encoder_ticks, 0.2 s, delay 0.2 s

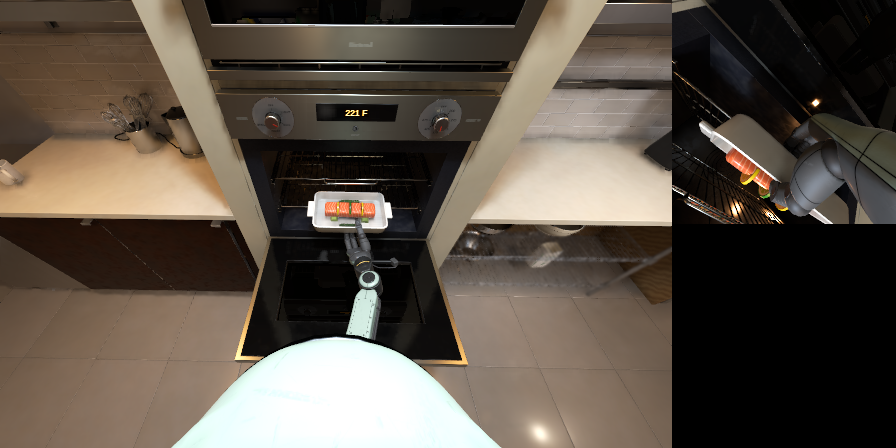R joints 16 4 80 74 -27 101, 730 -79 971, 89 18 41, 41 7 -91, 42, tips 21 33 146, 28 94 150, 5 94 150, -16 92 145. Torso joints 748. Base. Head 0 50. Camera 110 0 1723, 64 0 -77, 0 -100 0
2227,2099,2956,2885,1738,3201,42,21,33,146,28,94,150,5,94,150,-16,92,145,748,0,0,2048,2049,2618

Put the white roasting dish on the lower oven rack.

2219,2166,2858,2984,1753,3102,26,24,62,137,26,65,144,6,76,146,-16,87,144,748,0,0,2048,2050,2618
